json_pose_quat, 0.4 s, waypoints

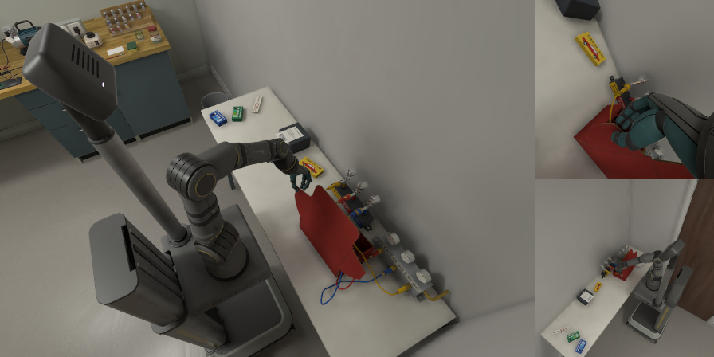R 393 93 204, -17 -36 -92, 98 6 -21, 14, tips 13 26 104, 20 52 105, 6 53 105. Base. Camera 86 -365 1042, 22 54 -82, 89 -45 -6
{"arm": {"position": [0.393, 0.093, 0.204], "rotation": [0.057, 0.656, 0.727, -0.193], "gripper": 0.014, "thumb": [0.013, 0.026, 0.104], "index": [0.020, 0.052, 0.105], "middle": [0.006, 0.053, 0.105]}, "base": [0.000, 0.000, 0.000]}

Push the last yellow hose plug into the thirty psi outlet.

{"arm": {"position": [0.391, 0.088, 0.190], "gripper": 0.002, "thumb": [0.013, 0.031, 0.104], "index": [0.020, 0.045, 0.105], "middle": [0.006, 0.045, 0.105]}}
